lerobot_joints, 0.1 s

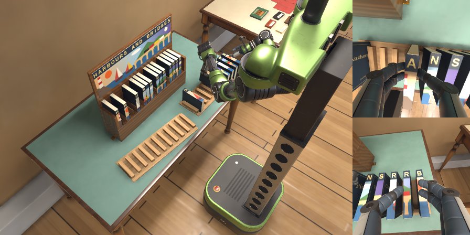R joints 47 -5 109 59 -102 41, 479 -404 186, 71 0 -71, -1 -100 0, 29, tips 0 -24 145, 12 22 147, -12 22 147. L joints -39 33 61 28 -71 124, 536 -201 138, 2 7 -100, -2 -100 -7, 18, tips 0 18 145, 12 -17 147, -12 -18 147. Torso joints 717. Base. Camera -154 982 1480, 37 -47 -80, -78 -62 0
{"right_j1.pos": 46.6, "right_j2.pos": -5.1, "right_j3.pos": 108.7, "right_j4.pos": 58.8, "right_j5.pos": -102.3, "right_j6.pos": 41.0, "right_grip.pos": 23, "right_thumb_x.pos": 0.0, "right_thumb_y.pos": -24.0, "right_thumb_z.pos": 145.1, "right_index_x.pos": 11.5, "right_index_y.pos": 22.4, "right_index_z.pos": 146.7, "right_middle_x.pos": -11.5, "right_middle_y.pos": 22.2, "right_middle_z.pos": 147.0, "left_j1.pos": -39.1, "left_j2.pos": 32.8, "left_j3.pos": 60.6, "left_j4.pos": 28.5, "left_j5.pos": -71.0, "left_j6.pos": 123.8, "left_grip.pos": 14, "left_thumb_x.pos": 0.0, "left_thumb_y.pos": 17.7, "left_thumb_z.pos": 144.6, "left_index_x.pos": 11.5, "left_index_y.pos": -17.4, "left_index_z.pos": 146.6, "left_middle_x.pos": -11.5, "left_middle_y.pos": -17.5, "left_middle_z.pos": 147.0, "t1.pos": 717.0, "forward.pos": 0.0, "left.pos": 0.0, "turn_left.pos": 0.0}

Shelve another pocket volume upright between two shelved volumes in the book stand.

{"right_j1.pos": 46.6, "right_j2.pos": -5.2, "right_j3.pos": 108.7, "right_j4.pos": 58.8, "right_j5.pos": -102.3, "right_j6.pos": 40.9, "right_grip.pos": 24, "right_thumb_x.pos": 0.0, "right_thumb_y.pos": -24.4, "right_thumb_z.pos": 145.4, "right_index_x.pos": 11.5, "right_index_y.pos": 22.9, "right_index_z.pos": 147.0, "right_middle_x.pos": -11.5, "right_middle_y.pos": 22.6, "right_middle_z.pos": 147.0, "left_j1.pos": -40.2, "left_j2.pos": 28.5, "left_j3.pos": 79.8, "left_j4.pos": 22.1, "left_j5.pos": -79.5, "left_j6.pos": 128.1, "left_grip.pos": 2, "left_thumb_x.pos": 0.0, "left_thumb_y.pos": -4.3, "left_thumb_z.pos": 134.6, "left_index_x.pos": 11.5, "left_index_y.pos": 0.0, "left_index_z.pos": 139.9, "left_middle_x.pos": -11.5, "left_middle_y.pos": 1.0, "left_middle_z.pos": 139.5, "t1.pos": 717.2, "forward.pos": 0.0, "left.pos": -0.1, "turn_left.pos": 0.0}
